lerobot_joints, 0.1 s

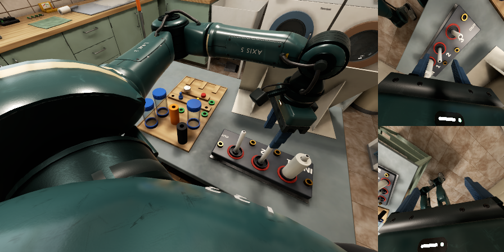R joints 0 122 12 124 -58 81 -123, 327 -336 294, 1 -1 -100, -38 -92 1, 110. L joints 89 36 -84 110 -89 96 29, 413 114 188, 0 1 -100, 71 70 1, 55. Torso joints 434. Base. Head 50 49. Camera 80 59 518, 42 50 -76, 76 -65 0
{"right_j1.pos": -0.1, "right_j2.pos": 122.0, "right_j3.pos": 12.0, "right_j4.pos": 123.8, "right_j5.pos": -57.9, "right_j6.pos": 81.2, "right_j7.pos": -122.6, "right_grip.pos": 100, "left_j1.pos": 89.1, "left_j2.pos": 35.9, "left_j3.pos": -83.9, "left_j4.pos": 110.3, "left_j5.pos": -88.9, "left_j6.pos": 95.8, "left_j7.pos": 28.8, "left_grip.pos": 50, "t1.pos": 433.8, "forward.pos": 0.0, "left.pos": 0.0, "turn_left.pos": 0.0, "pan.pos": 49.6, "tilt.pos": 49.2}

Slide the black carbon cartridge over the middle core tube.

{"right_j1.pos": -0.1, "right_j2.pos": 122.0, "right_j3.pos": 12.0, "right_j4.pos": 123.8, "right_j5.pos": -57.9, "right_j6.pos": 81.2, "right_j7.pos": -122.6, "right_grip.pos": 100, "left_j1.pos": 87.5, "left_j2.pos": 46.8, "left_j3.pos": -83.6, "left_j4.pos": 118.9, "left_j5.pos": -89.4, "left_j6.pos": 95.2, "left_j7.pos": 31.4, "left_grip.pos": 50, "t1.pos": 433.8, "forward.pos": 0.0, "left.pos": 0.0, "turn_left.pos": 0.0, "pan.pos": 49.4, "tilt.pos": 49.2}
